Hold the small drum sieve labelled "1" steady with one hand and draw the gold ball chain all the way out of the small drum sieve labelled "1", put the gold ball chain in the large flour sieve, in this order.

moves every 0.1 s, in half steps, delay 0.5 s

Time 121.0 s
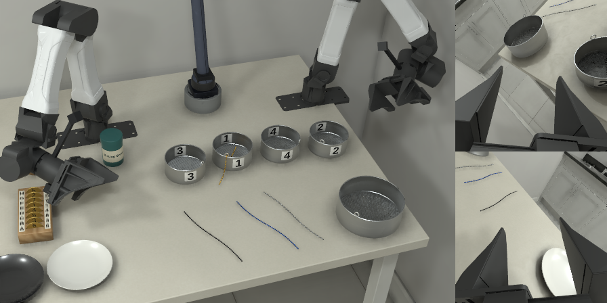C540 R450770544587523456479436426075 L608771615469535412431555546075

hold
R507500507496498504500 L497502497500502494500
R517502517489494511494 L490502493500506483496
R529504533477488519500 L482504487503514469500
R542506546467482529492 L472506483503520458494
R550508557459476535500 L461508477504526446500
R556510563454472539492 L449508471504532438494
R557512567450468540500 L441506468504536435500
R556512569449466542491 L434506464502540436493
R554510567449462539500 L430504462502542439500
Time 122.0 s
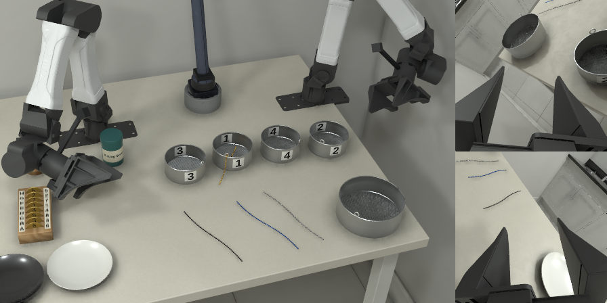C540 R454770548587526458488427432061 L605771613468540414442564551065

R553510566450462538492 L424504459502544439493
R551510564449460536500 L419504459501548441500
R551510564447458535493 L416504459501550443493
R550510563447454532500 L413502459501550446500
R550510563449454530493 L410502456501552446492
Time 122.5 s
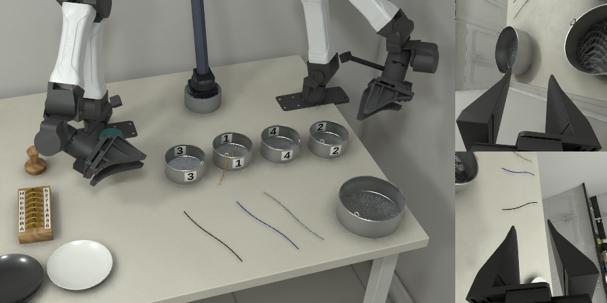C540 R467771562586538466527409467044 L592773606469557424496579562052

R550510563450452529500 L407502456501556449500
R550508563449452528500 L404504456499558450494
R550508566449450525500 L402506456499560453500
R550510566449448522500 L399508456499562456500
R550512566450446521500 L394510460501564458500
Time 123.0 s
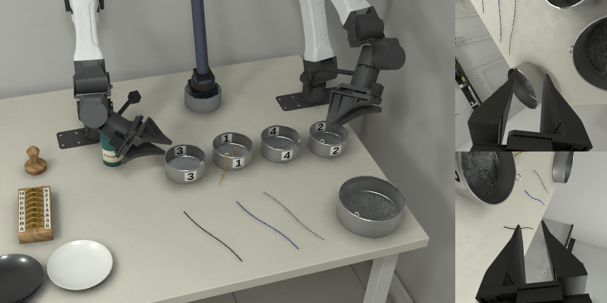C540 R480773577584549477553417519022 L572775598470573438555566551030

R549512564450446518500 L392514466499566459500
R550514566450444515500 L387516467499568462500
R550514566452444513500 L384520470498568463500
R550514563455446511500 L386522474498566466500
R547514560457448508500 L391526480498562472500
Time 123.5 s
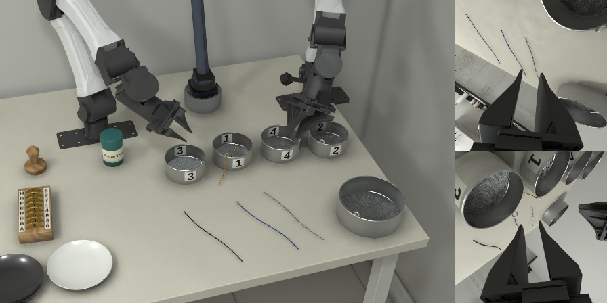C540 R492775592580558488549447569022 L549776588473583452592538513024

R539512551463456505500 L407524485497552477500
R531508540472466502500 L428522489497540483500
R519506526482478501500 L452516494499526487500
R511502511 L477510497500514494500
hold
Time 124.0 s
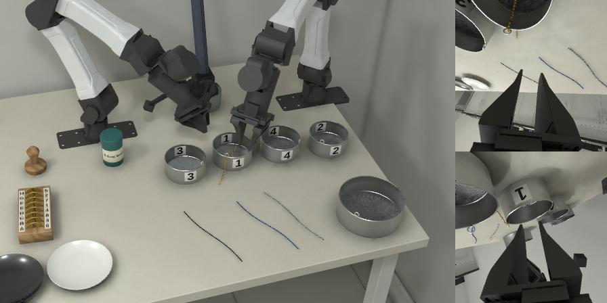C540 R504778607576565499515483597022 L522779581475590464592510461024

hold
R507498499 L500504500
R527508502497500497500 L506524497
R547520505496500493500 L511548494501502499500
R555530508 L513572496
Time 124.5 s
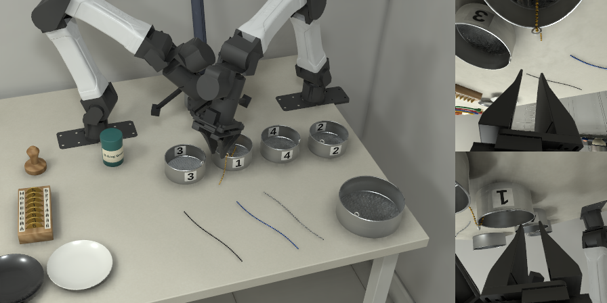C540 R509780614574567504495500600022 L509783579476592469580500440024

R551538509497502494500 L510580496
R534538506499502496500 L507574499
R520534503 L504558499
R508522500 L501540499
R503512500500502500478 L499524499500502500500
L499514499
